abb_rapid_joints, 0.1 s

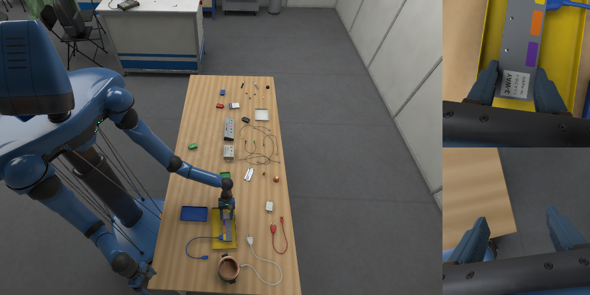R joints 6 7 115 3 -98 146, 534 -252 941, 39 1 -92, 45 -88 18, 80. L joints 14 27 61 30 -78 106, 642 243 823, 29 -44 -85, -83 -56 1, 49. Torso joints 705. Base. Camera 907 -208 2206, -33 50 -80, 84 54 -1
T_ROB_R: MoveAbsJ [6.0,6.6,114.6,2.9,-98.4,146.0], vmax, fine, tool0;
T_ROB_R: g_MoveTo 79.5;
T_ROB_L: MoveAbsJ [14.1,27.0,60.7,30.3,-78.3,106.2], vmax, fine, tool0;
T_ROB_L: g_MoveTo 49.5;
Set_torso [705.2];
Set_base [0.0,0.0,0.0];

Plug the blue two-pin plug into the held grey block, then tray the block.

T_ROB_L: MoveAbsJ [13.9,27.0,60.7,29.9,-78.3,106.5], vmax, fine, tool0;
T_ROB_L: g_MoveTo 62.5;
Set_base [0.0,-0.1,0.0];
